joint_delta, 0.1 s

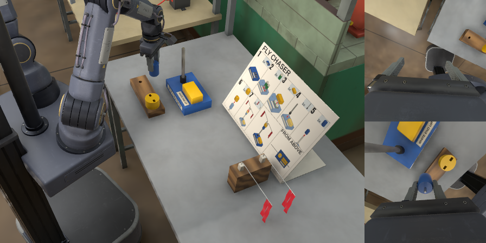R joints -41 41 -26 98 -2 51 89, 456 -61 158, 0 0 -100, -93 -37 0, 39. L joints -6 4 -6 104 -21 73 7, 382 281 292, 0 0 -100, 0 -100 0, 110. Torso joints 497. Base. Camera -291 -984 1109, 48 49 -73, 72 -69 1

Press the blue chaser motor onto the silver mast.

R520481501430491581460490 B500500500
